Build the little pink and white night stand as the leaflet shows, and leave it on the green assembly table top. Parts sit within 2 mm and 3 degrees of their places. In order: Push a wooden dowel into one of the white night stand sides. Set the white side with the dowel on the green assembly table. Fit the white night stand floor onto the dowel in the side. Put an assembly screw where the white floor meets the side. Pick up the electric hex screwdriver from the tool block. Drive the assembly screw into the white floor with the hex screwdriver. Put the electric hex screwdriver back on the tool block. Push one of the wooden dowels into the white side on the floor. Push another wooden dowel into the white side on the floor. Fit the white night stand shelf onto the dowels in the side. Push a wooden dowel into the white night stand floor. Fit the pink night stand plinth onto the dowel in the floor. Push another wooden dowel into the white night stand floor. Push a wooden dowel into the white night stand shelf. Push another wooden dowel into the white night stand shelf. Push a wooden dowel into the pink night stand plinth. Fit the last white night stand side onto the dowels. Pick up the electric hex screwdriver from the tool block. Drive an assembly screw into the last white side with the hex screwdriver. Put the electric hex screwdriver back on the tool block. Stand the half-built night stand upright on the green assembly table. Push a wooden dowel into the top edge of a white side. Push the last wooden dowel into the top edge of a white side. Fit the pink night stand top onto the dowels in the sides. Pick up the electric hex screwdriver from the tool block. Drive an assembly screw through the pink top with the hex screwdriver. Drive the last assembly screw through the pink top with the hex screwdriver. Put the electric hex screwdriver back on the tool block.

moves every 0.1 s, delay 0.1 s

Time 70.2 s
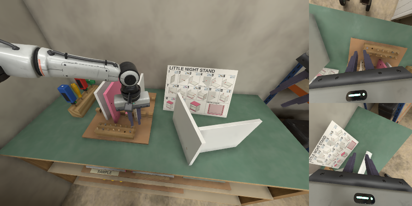C544 R598557322518588545537536414036e631532243 L472611336499600498402498480022e408522305 E506543

L482524498489503497500e494518500
L490522499494502499500e500511501
L496514499
L498506499499501500500
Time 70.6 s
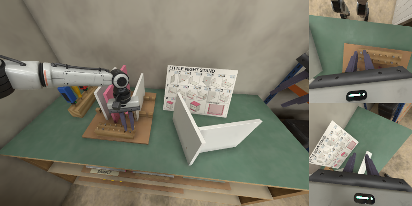C544 R598557322518588545537536414036e631532243 L465621335502599483401500485022e406528305 E506543

hold
hold
hold
L500507501
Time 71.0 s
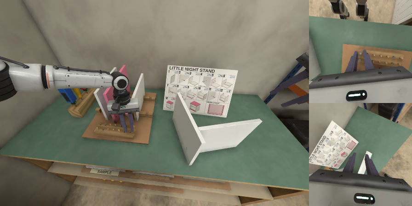C544 R598556322518588545537536414036e631532243 L465622334503598483401500486022e406528305 E506543

L500514501
L500515500
L500511500
hold
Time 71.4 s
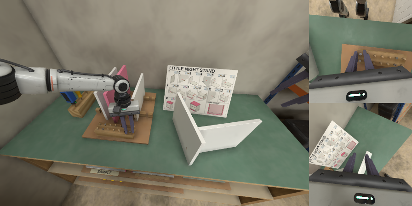C544 R598556322518588545537536414036e631532243 L465627335502598483401500486022e407532306 E506543

hold
L500500501500499500478
hold
hold
